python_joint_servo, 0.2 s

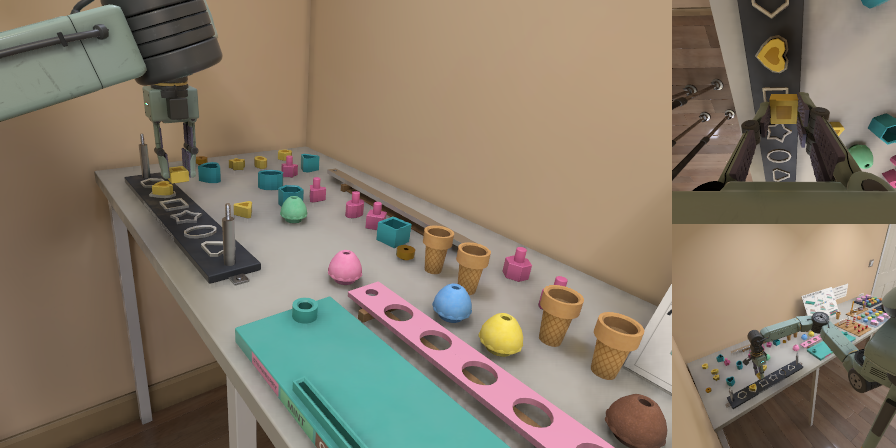R joints 23 108 -92 95 -73 86 -10, 706 229 89, 1 0 -100, 99 -15 1, 32. Torso joints 618. Base. Camera 332 -596 370, 64 65 -41, 73 -68 6
arm.servo_j([0.400, 1.886, -1.609, 1.658, -1.268, 1.502, -0.173])
arm.gripper.move(0.032)
torso.move(0.618)
base.move(0.000, 0.000, 0.000)

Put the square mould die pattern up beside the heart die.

arm.servo_j([0.428, 1.868, -1.627, 1.728, -1.291, 1.472, -0.155])
arm.gripper.move(0.000)
